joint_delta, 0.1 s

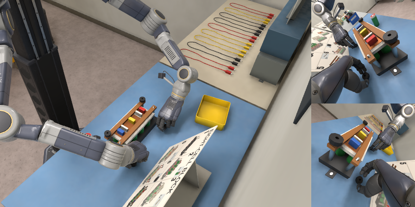R joints 35 58 -92 54 103 -59 -82, 522 -125 30, 1 0 -100, 2 100 0, 30, tips 15 24 124, 24 70 125, 6 69 125, -10 42 59, -22 41 53. L joints 30 54 -83 52 95 -62 -81, 524 96 31, 0 0 -100, 1 100 0, 24, tips 16 -29 124, 23 -68 125, 6 -67 125, -10 -40 64, -21 -39 58. Torso joints 721. Base. Camera 829 -519 889, -34 59 -73, 83 55 5

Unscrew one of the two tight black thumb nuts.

R521527485547509500546501t500500500i500500500m500500500r500499504l501499503 L514522502539499471522510t499507501i500498500m500497500r500500501l500500501 T501 B500500500
